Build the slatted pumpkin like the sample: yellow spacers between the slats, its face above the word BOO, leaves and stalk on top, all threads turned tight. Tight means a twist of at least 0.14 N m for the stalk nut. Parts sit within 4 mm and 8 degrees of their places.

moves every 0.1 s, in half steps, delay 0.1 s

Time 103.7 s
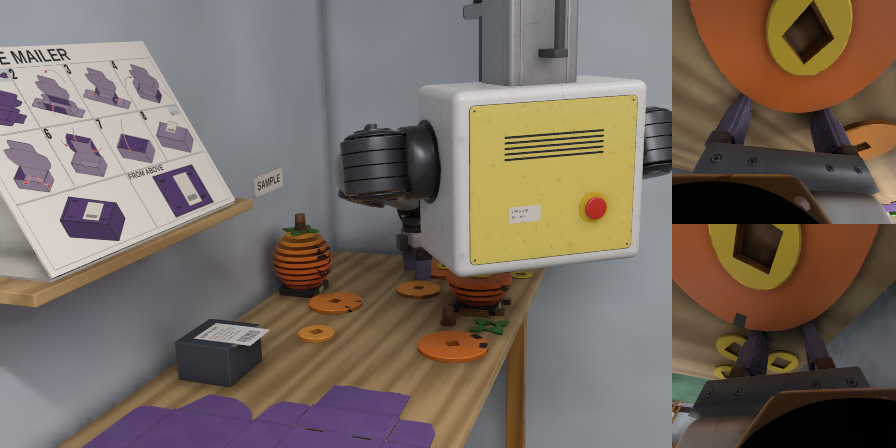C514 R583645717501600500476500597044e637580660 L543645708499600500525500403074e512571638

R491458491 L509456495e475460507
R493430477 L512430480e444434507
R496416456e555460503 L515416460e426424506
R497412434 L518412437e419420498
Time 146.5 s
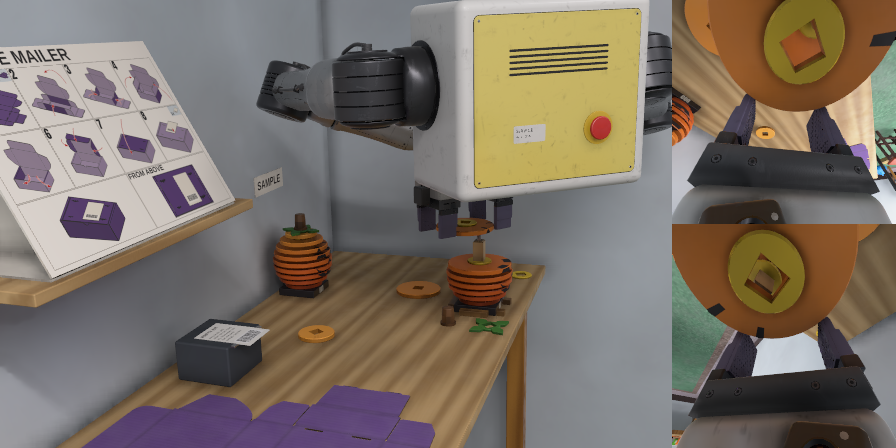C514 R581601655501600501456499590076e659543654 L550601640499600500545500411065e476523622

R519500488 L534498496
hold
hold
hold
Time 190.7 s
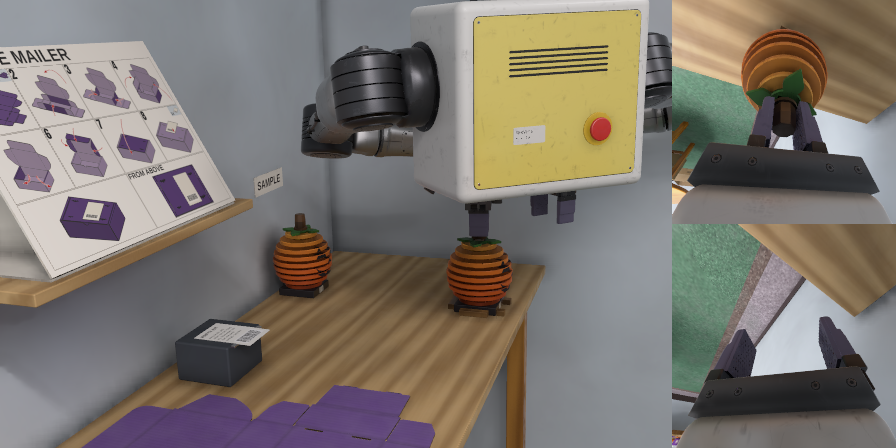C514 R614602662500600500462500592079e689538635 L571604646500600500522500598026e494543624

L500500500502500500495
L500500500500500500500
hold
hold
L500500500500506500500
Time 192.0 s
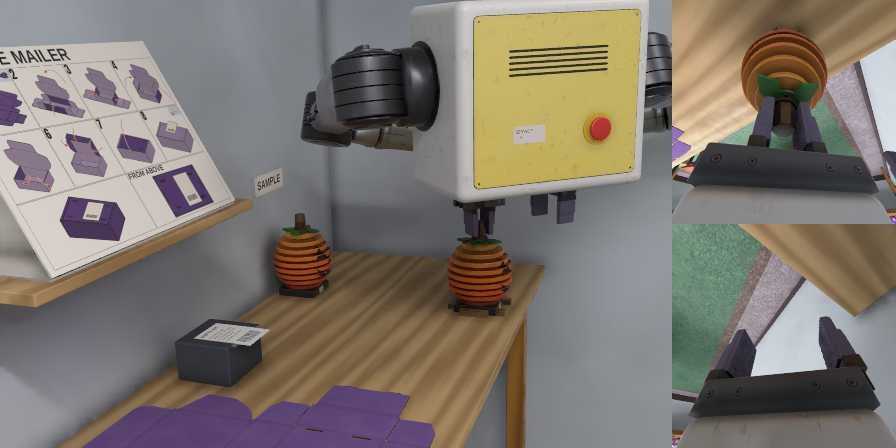C514 R614602663500600500462500593079e689538635 L571604646500600500596500526025e495538625

L500500500500616500500
L500500500500616500500e502480504
L500498500500616500500
L500498500500614500500
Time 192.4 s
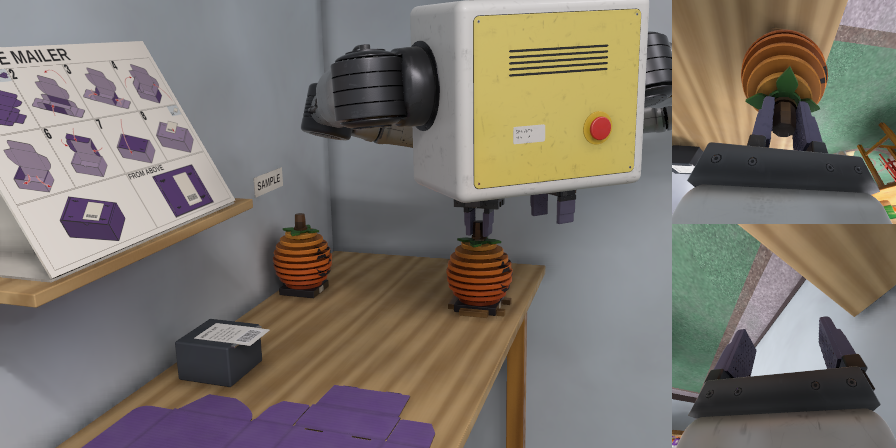C514 R614602663500600500462500593079e689537635 L571604646500600500585500447025e495534626

L500498500500616500500e504484503
L500498500500616500500
L500498500500616500500
L500498500500616500500e506486503
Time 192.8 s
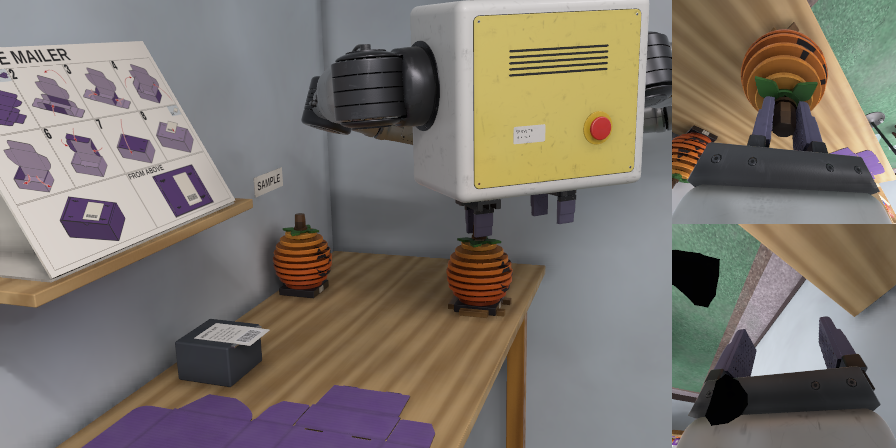C514 R614602662500600500462500593079e689537635 L571604646500600500519500402025e496531627

L500498500500616500500
L500498500500616500500
L500498500500616500500e502488502
L500498500500616500500
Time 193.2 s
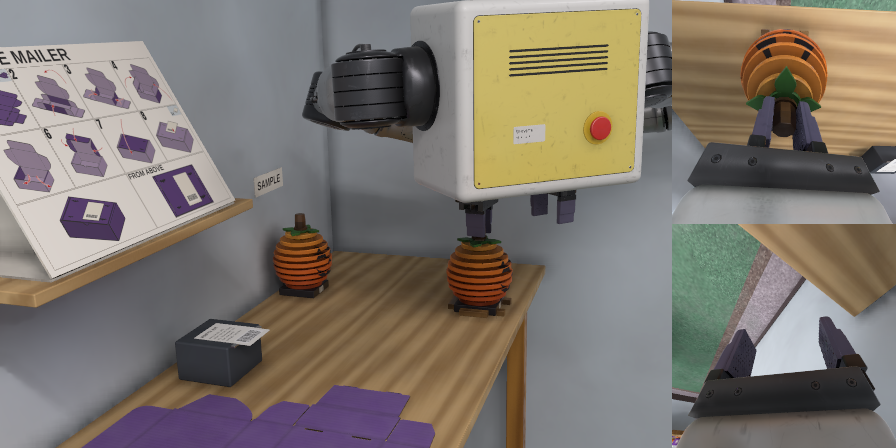C514 R614602662500600500462500592079e689537635 L571604646500600500441500420025e497529627

L500498500500616500500
L500498500500616500500e502484502
L500498500500616500500
L500498500500616500500
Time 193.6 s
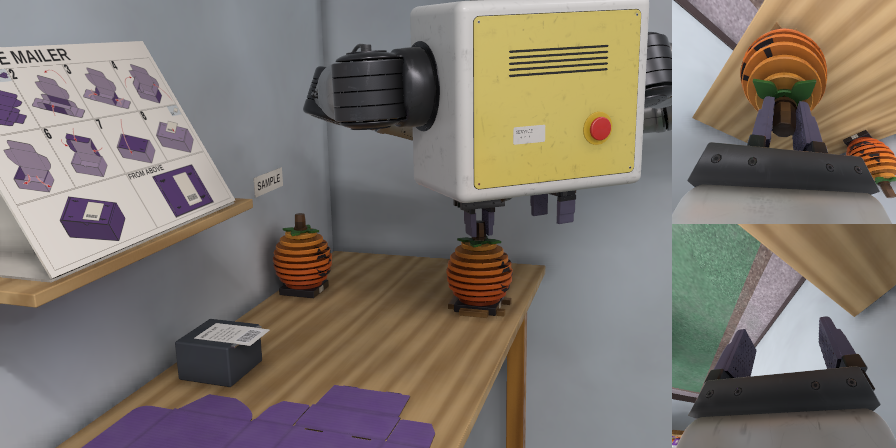C514 R614602662500600500462500592079e689538635 L571604646500600500401500489025e498527628

L500498500500616500500
L500498500500616500500e504488501
L500498500500608500510
L500498500500576500509
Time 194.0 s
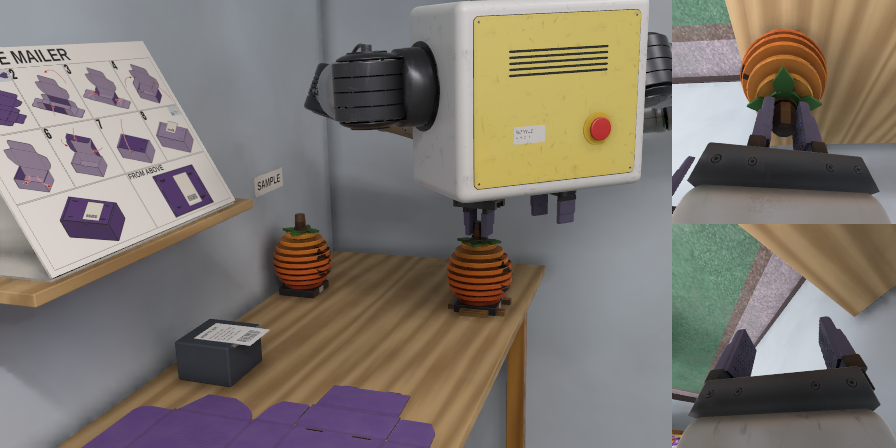C514 R614602663500600500462500593079e689538635 L571604646500600500424500566025e498525628

L500498500500538500500
L500498500500508500500
L500500500500486500500
L500500500500446500500
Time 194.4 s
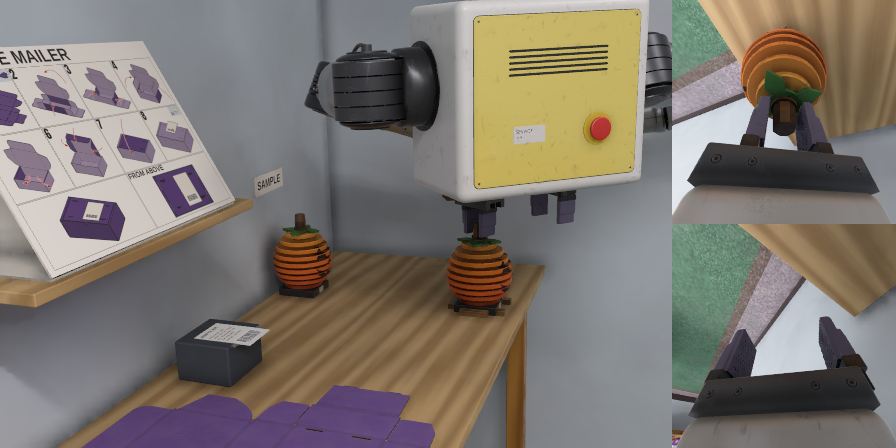C514 R614602663500600500462500593079e689537635 L571604646500600500442500582034e499525628

L500500500500408500500e500502500
L500500500500388500500
L500500500500384500500
L500500500500384500500e496508499
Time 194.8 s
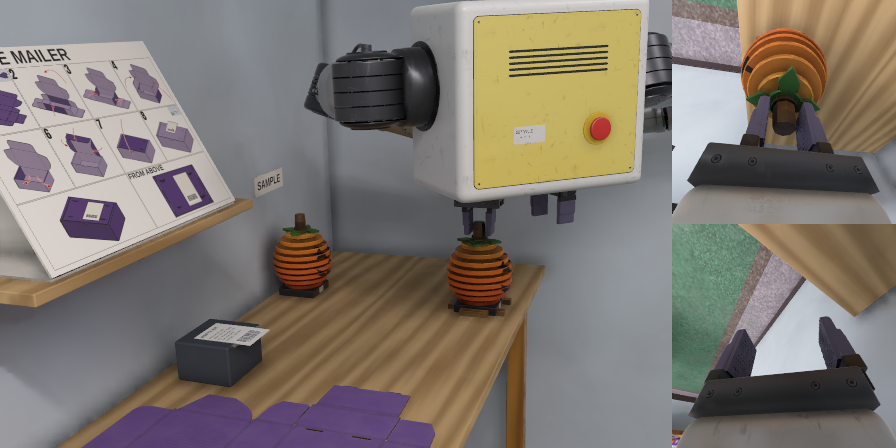C514 R614602663500600500462500592079e689538635 L571604646500600500405500531034e498525628

L500500500500384500500
L500500500500384500500e500502500
L500502500500384500500
L500500500500384500500
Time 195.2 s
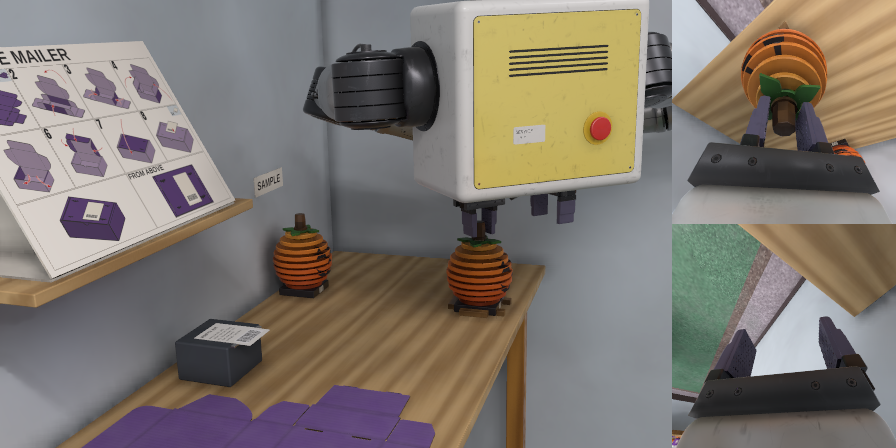C514 R614602662500600500462500592079e689538635 L571604646500600500413500451034e498527628

L500500500500384500500
L500500500500384500500e498510498
L500500500500384500500
L500500500500384500500
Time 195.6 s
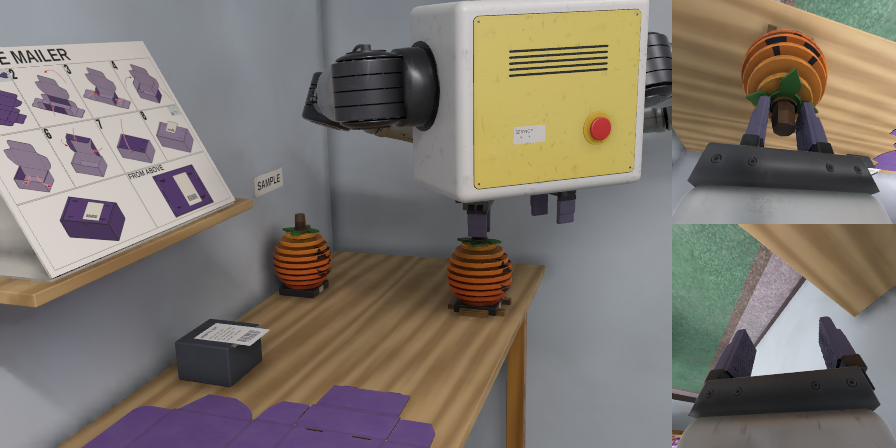C514 R614602663500600500462500593079e689538635 L571604646500600500478500403034e497529627

L500500500500382500500e498510498
L500500500500384500500
L500500500500384500500
L500500500498384500500e494512497
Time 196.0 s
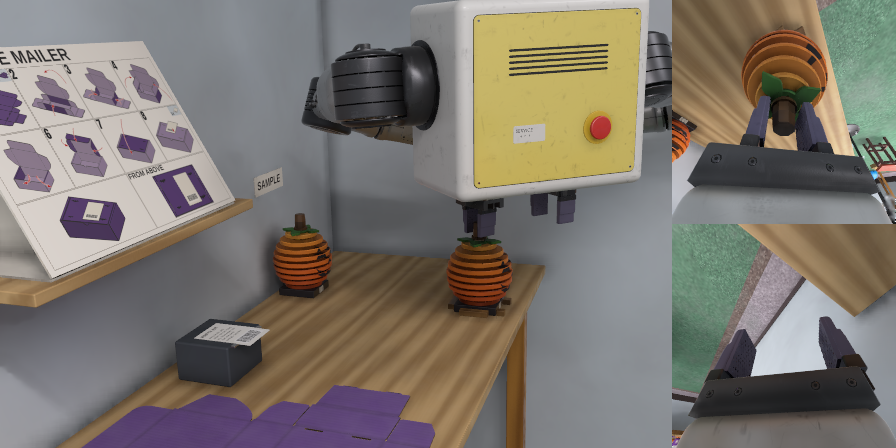C514 R614602663500600500462500593079e689537635 L571604646500600500557501418034e496531627

L500500500500384500500
L500500500500384500500
L500500500500384500500e496516497
L500500500500384500500
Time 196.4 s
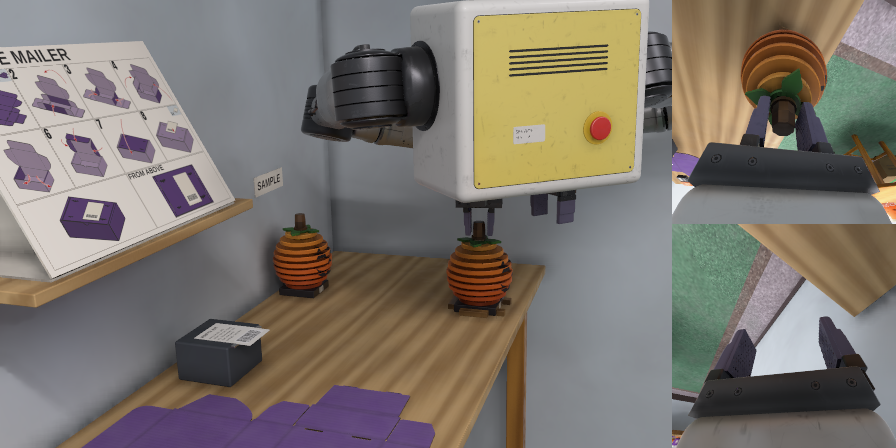C514 R614602663500600500462500592079e689537635 L571604646500600500599500487034e495535626

L500500500500384500500
L500500500500384500500e495518495
L500500500500382500500
L500500500500382500500e499516496
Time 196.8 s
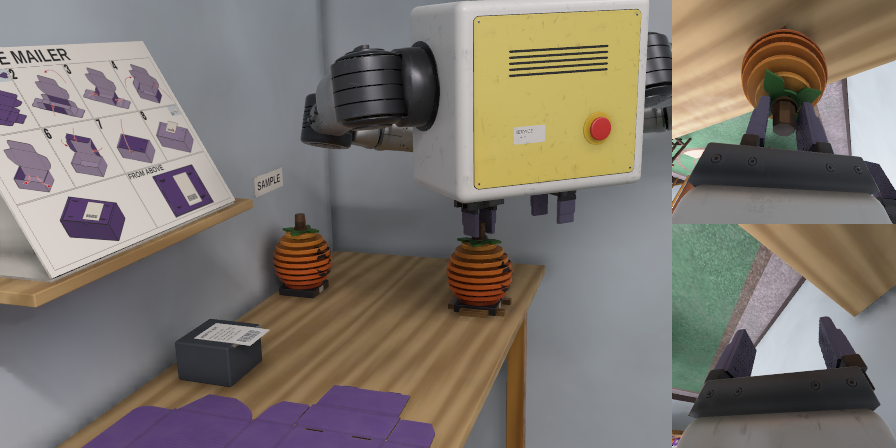C514 R614602662500600500462500593079e689538635 L571604646500600500577500564034e495539625

L500502498500390500487
L500500500500426500500
L500500500500462500500
hold
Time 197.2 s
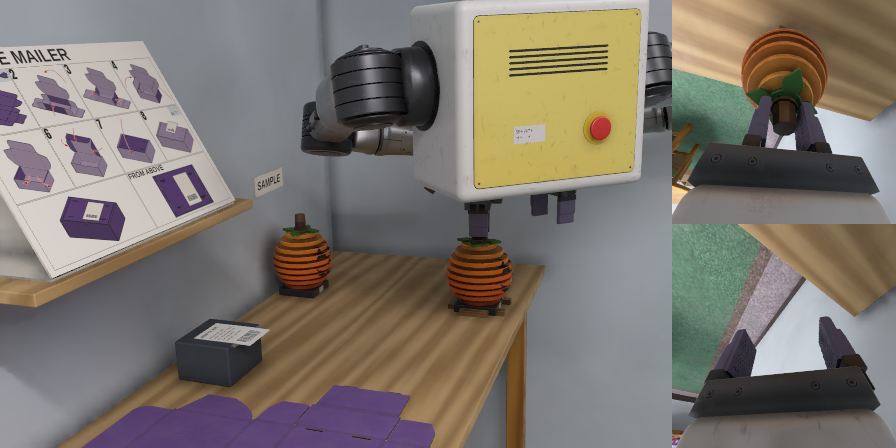C514 R614602662500600500462500593079e689537635 L571604646500600500523500597027e494542624

hold
hold
L500500500500500500494
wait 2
L500500500500506500500
L500500500500518500500
L500500500502554500500
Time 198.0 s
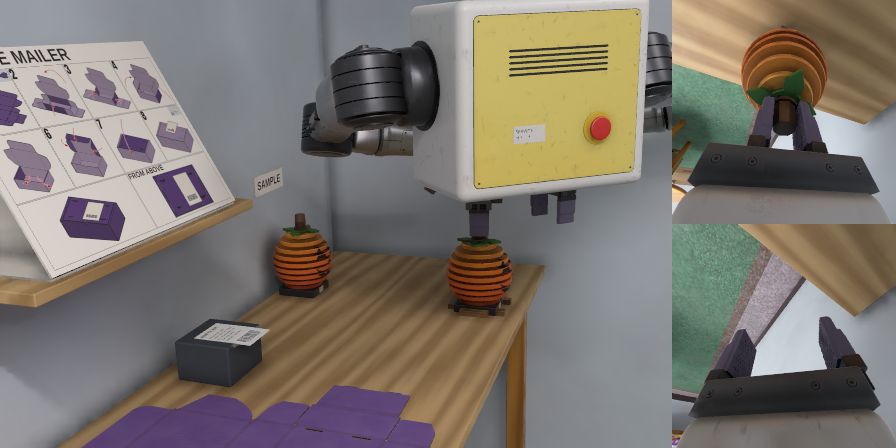C514 R614602663500600500462500593079e689537635 L571604646500600500521500598026e494543624

L500500500502592500500e501478506
L500500500500612500500
L500500500500616500500
L500500500500616500500e505478505
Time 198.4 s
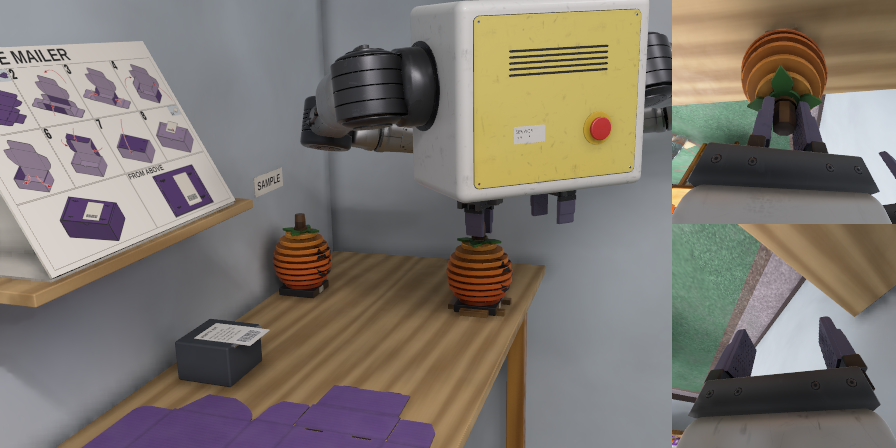C514 R614602663500600500462500592079e689538635 L571604646500600500569500572026e494539625

L500500500500616500500
L500500500500616500500
L500500500500616500500e502484504
L500500500500616500500
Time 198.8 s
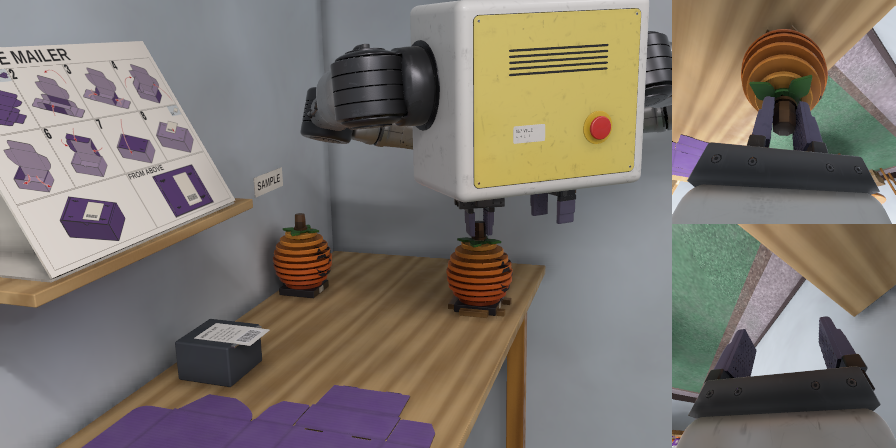C514 R614602663500600500462500593079e689537635 L571604646500600500600500498026e495536626

L500500500500616500500e502480504
L500500500500618500500
L500500500500616500500
L500500500500616500500e506488503
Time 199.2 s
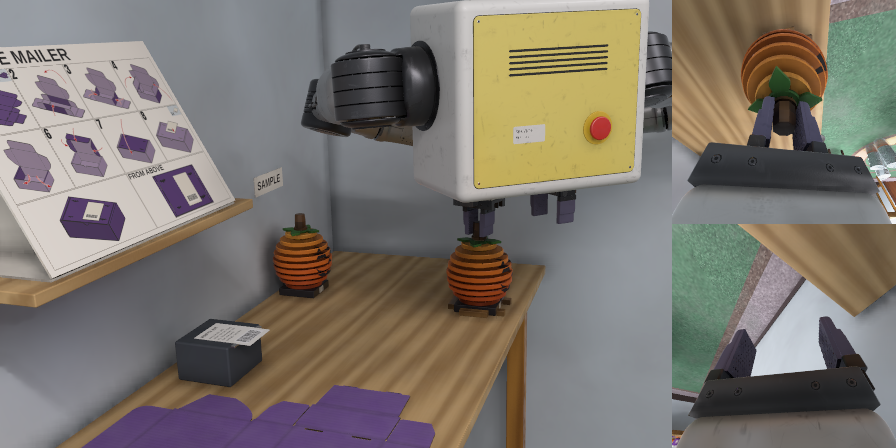C514 R614602663500600500462500592079e689537635 L571604646500600500566500425026e496532627

L502500500500616500500
L502500500500618500500
L502500500500616500500e506484503
L500498500500616500500
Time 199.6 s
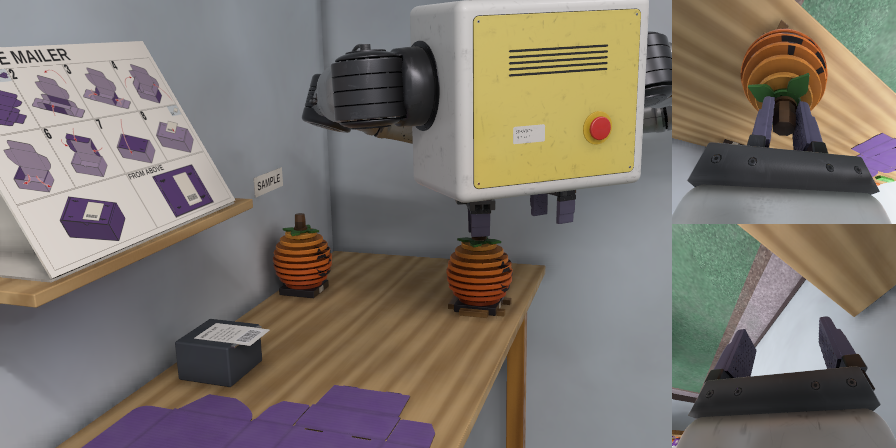C514 R614602663500600500462500592079e689537635 L571604646500600500488500401026e497530627

L500498500500616500500
L500498500500616500500
L502498500500616500500e504488501
L500498500500616500500
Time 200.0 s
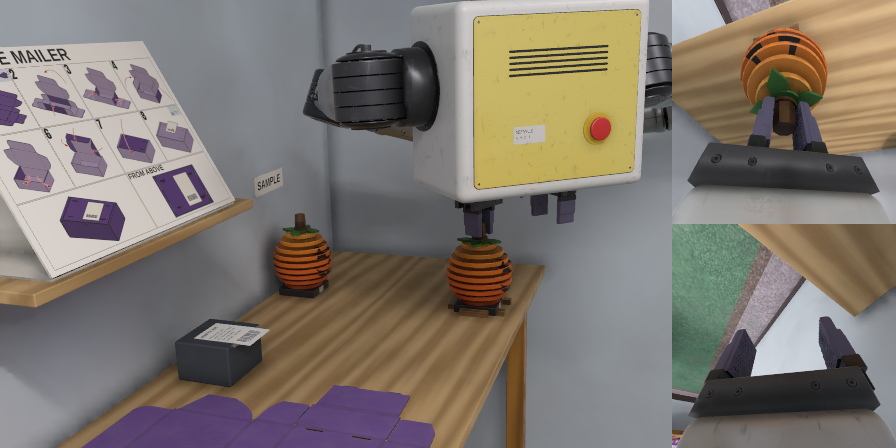C514 R614602663500600500462500593079e689538635 L571604646500600500419500441026e497528627

L500498500500618500500
L500498500500616500500e502490502
L500498500500616500500
L500498500500616500500
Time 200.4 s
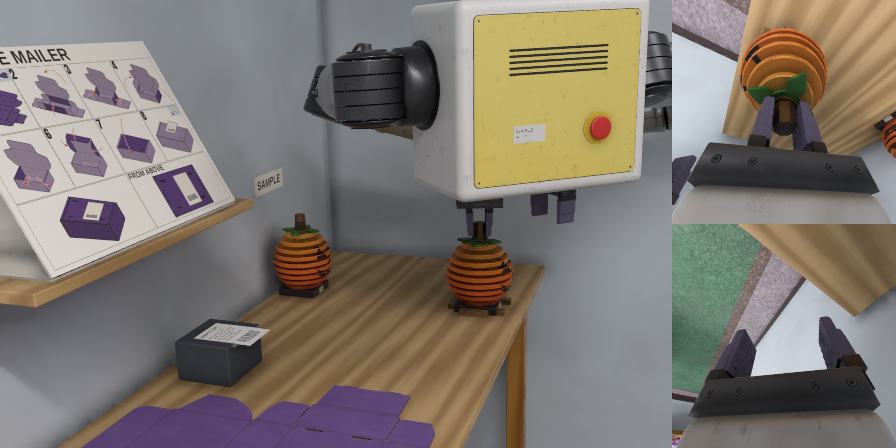C514 R614602662500600500462500592079e689538635 L571604646500600500402500520026e498526628

L500498500500610500510e504488501
L500498500500578500508
L500498500500538500500
L500498500500508500500
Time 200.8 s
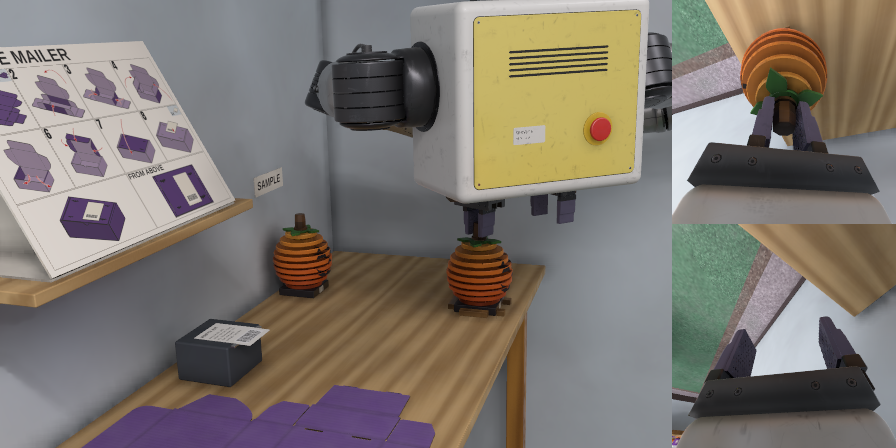C514 R614602663500600500462500593079e689538635 L571604646500600500440500580029e499524628

L500500500500486500500
L500500500500446500500
L500500498500408500500
L500500500500388500500e496506499
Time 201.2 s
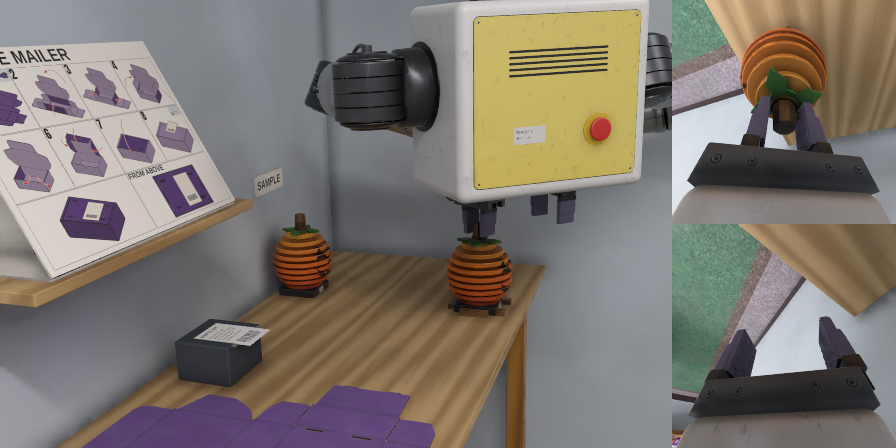C514 R614602663500600500462500593079e689538635 L571604646500600500431500573034e499525628

L500502500500384500500
L500502500500382500500e496504499
L500502500500382500500
L500498500500384500500
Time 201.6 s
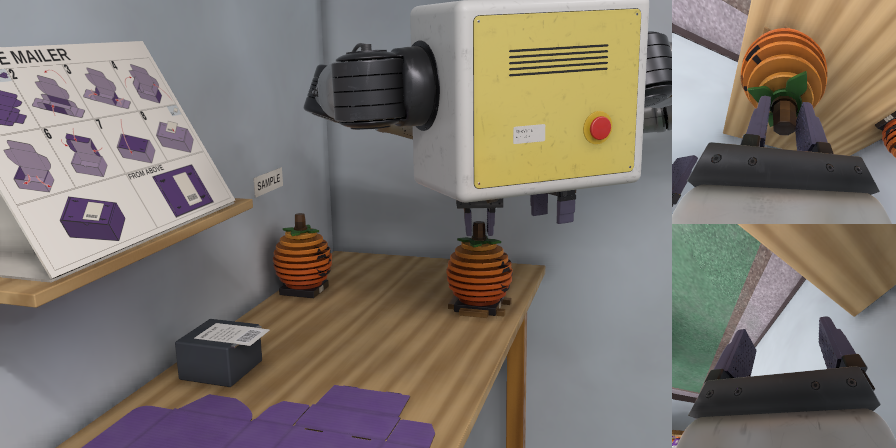C514 R614602663500600500462500593079e689537635 L571604646500600500400500500034e498526628

L500500500500384500500e496508499
L500500500500384500500
L500500500500384500500e496506499
L500500500500384500500
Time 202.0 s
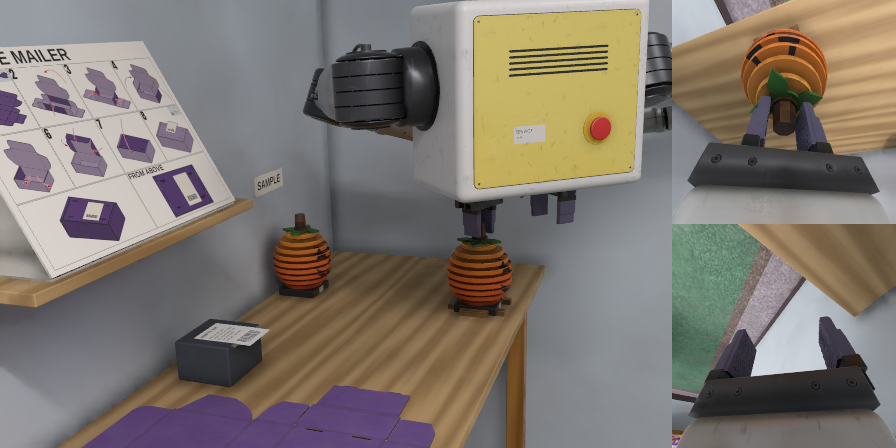C514 R614602662500600500462500592079e689538635 L571604646500600500432500426034e497528627

L500500500500384500500e498510498
L500500500500384500500
L500500500500384500500e498510498
L500500500500384500500
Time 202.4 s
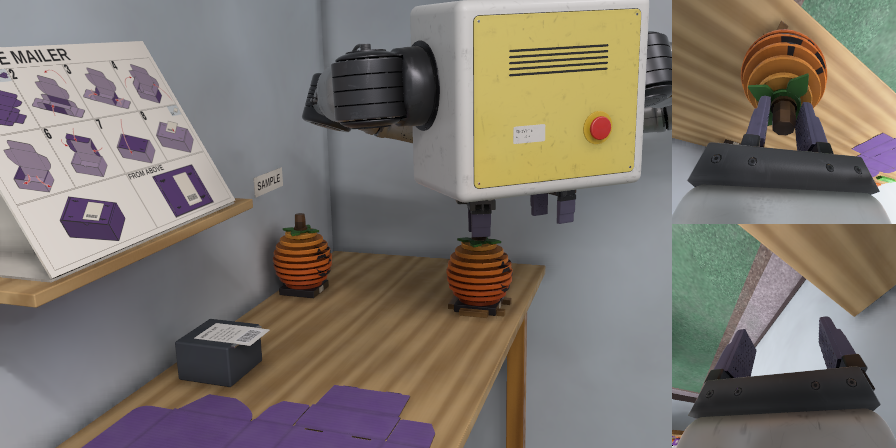C514 R614602663500600500462500593079e689537635 L571604646500600500509500400034e497530627

L500500500500384500500e498510498
L500500500500384498500
L500500500500384500500
L500500500500382500500e496514497
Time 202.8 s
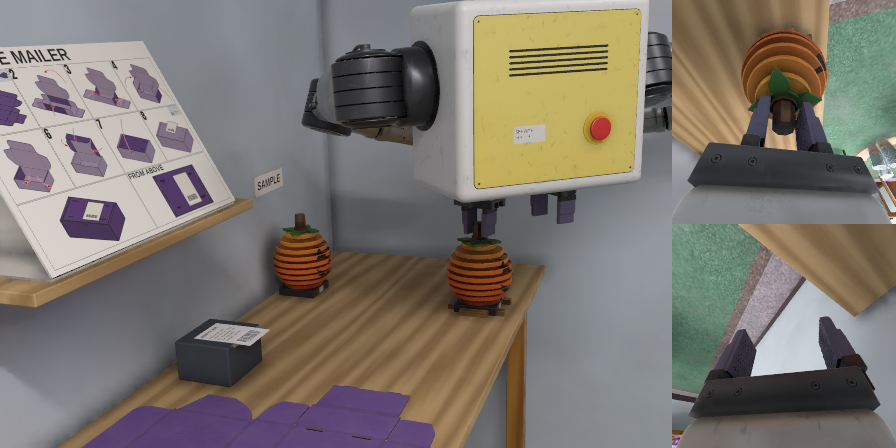C514 R614602662500600500462500592079e689537635 L571604646500600500579500439034e496533627

L500500500500384500500
L500500500500384500500e496514497
L498500500500384500500
L500500500500384500500e498516496
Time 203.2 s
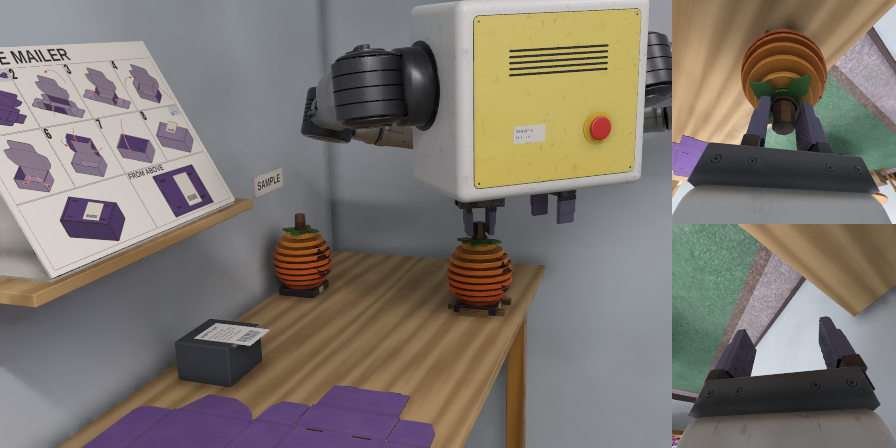C514 R614602663500600500462500593079e689537635 L571604646500600500598500517034e495536626

L500500500500384500500
L500500500500384500500
L500500500500390500488e495518495
L500502500500424500500
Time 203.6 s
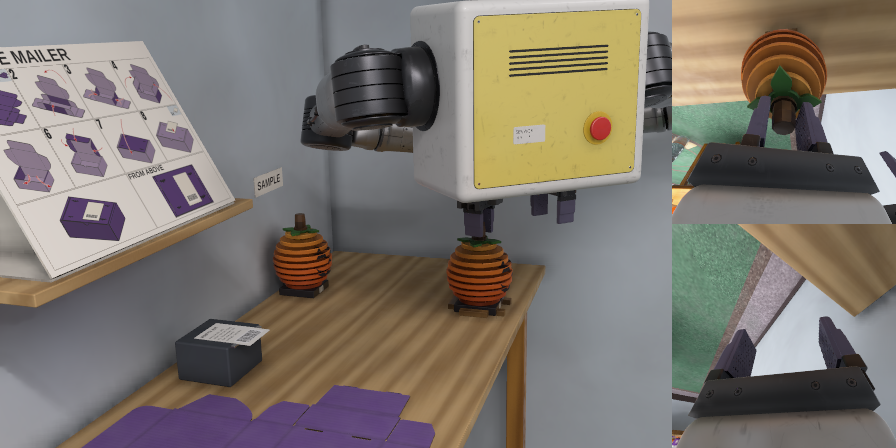C514 R614602663500600500462500593079e689537635 L571604646500600500553500584034e494540625

L502500500500462500500
hold
hold
L500500500500500500500
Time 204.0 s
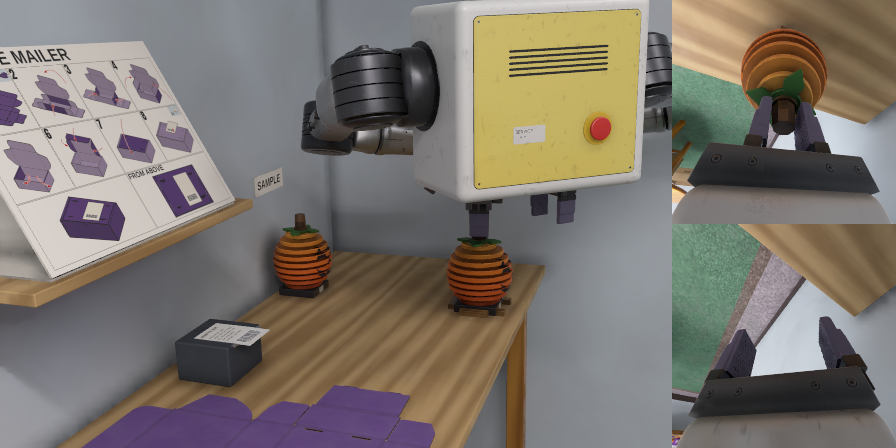C514 R614602663500600500462500593079e689538635 L571604646500600500520500598026e494542624

hold
L500500500500500500494
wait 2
L500500500500506500500
L500500500500518500500
L500500500500554500500
L500500500500592500500e499480504
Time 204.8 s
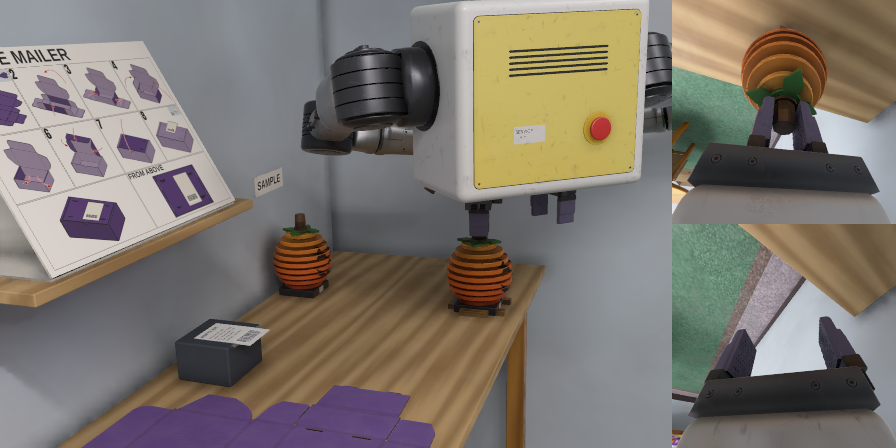C514 R614602662500600500462500593079e689538635 L571604646500600500525500597026e494542624

L500500500500612500500
L500500500500616500500
L500500500500616500500e505478505
L500500500500616500500
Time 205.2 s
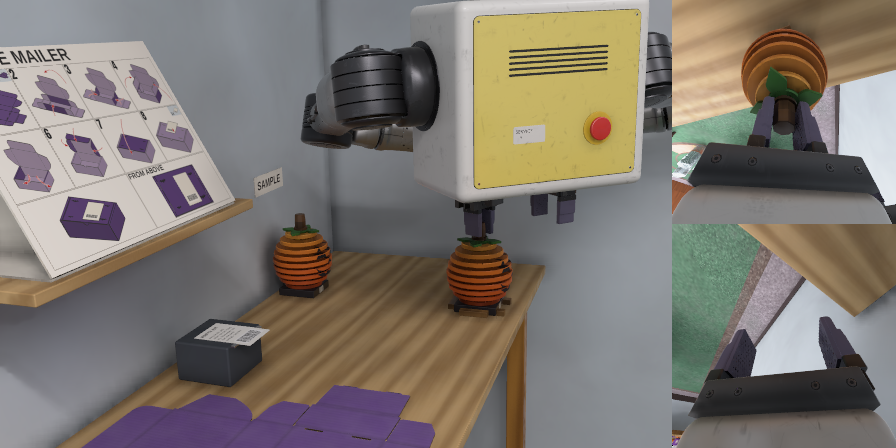C514 R614602663500600500462500593079e689538635 L571604646500600500583500556026e495538625

L500500502500616500500
L500500502500616500500e502482504
L500500502500616500500
L500500500500616500500
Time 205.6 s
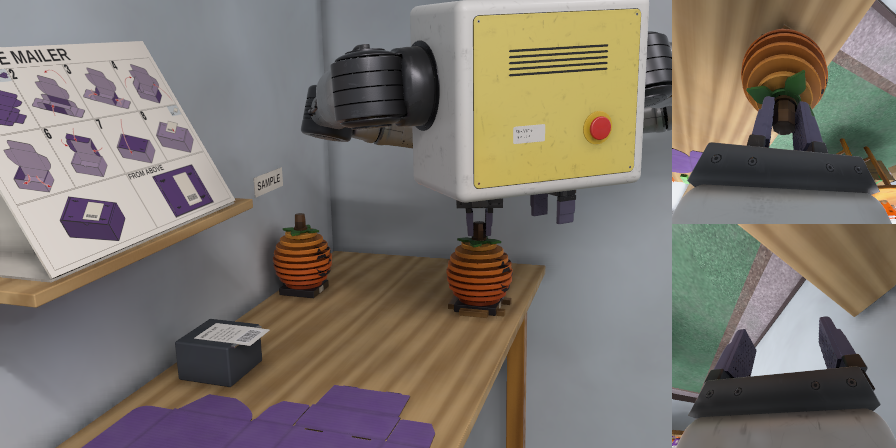C514 R614602662500600500462500593079e689537635 L571604646500600500597500477026e496534626

L500500500500616498500e504486503
L500500500500618500500
L502500500500618500500
L502500500500616500500e502486502
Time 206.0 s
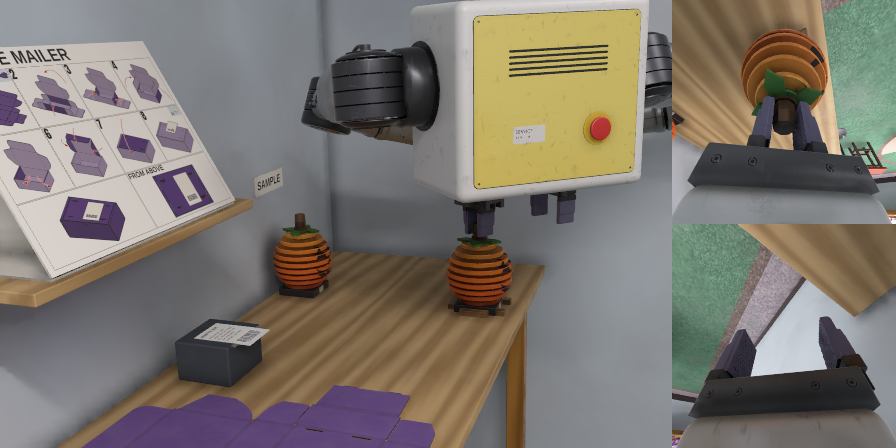C514 R614602663500600500462500592079e689538635 L571604646500600500549500413026e496531627

L502500500500616500500
L502498500500616500500
L502498500500616500500e502488502
L502498500500618500500
